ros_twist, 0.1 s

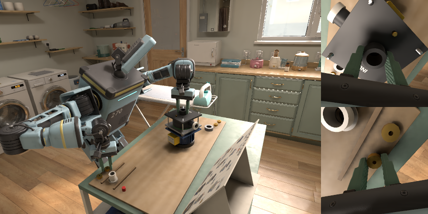R 317 -361 29, 0 -1 -100, -70 -72 0, 25. L 528 14 202, 0 0 -100, -99 -13 0, 38. Base. Camera 931 -845 633, -49 78 -39, 86 52 -5

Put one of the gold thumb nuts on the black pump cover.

right_twist: {linear: {x: 0.000, y: 0.000, z: 0.000}, angular: {x: 0.00, y: 0.00, z: 0.00}}
right_gripper: {position: 0.011}
left_twist: {linear: {x: 0.001, y: 0.001, z: -0.007}, angular: {x: 0.00, y: 0.00, z: 0.00}}
left_gripper: {position: 0.051}
cmd_vel: {linear: {x: 0.000, y: 0.000}, angular: {z: 0.00}}
